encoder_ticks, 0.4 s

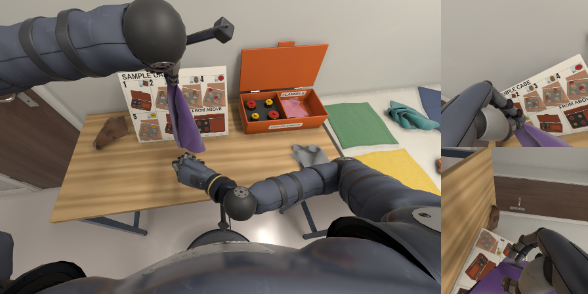R joints 38 29 -92 135 -27 -67 7, 374 46 1043, 85 3 -52, 8 98 18, 29, tips 15 25 124, 23 69 125, 6 69 125, -10 40 66, -22 39 59. L joints 97 24 -80 120 53 -112 98, 499 58 1249, 20 5 -98, -95 -25 -21, 0, tips 15 -43 124, 24 -46 124, 7 -51 127, -10 -42 56, -22 -41 51. Torso joints 828. Base. Head -8 58. Camera 119 -10 1525, 52 -7 -85, -14 -99 0
2480,2381,1001,3581,1741,1289,2131,29,15,25,124,23,69,125,6,69,125,-10,40,66,-22,39,59,3152,2325,1141,3415,2654,776,3167,0,15,-43,124,24,-46,124,7,-51,127,-10,-42,56,-22,-41,51,828,0,0,2048,1958,2708

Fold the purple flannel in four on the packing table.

2502,2346,973,3515,1647,1357,2092,30,15,25,124,23,69,125,6,69,125,-11,40,66,-21,39,59,3152,2325,1140,3415,2654,776,3167,0,21,-83,99,16,-28,114,3,-27,111,-10,-43,56,-21,-41,51,828,0,0,2048,1958,2708
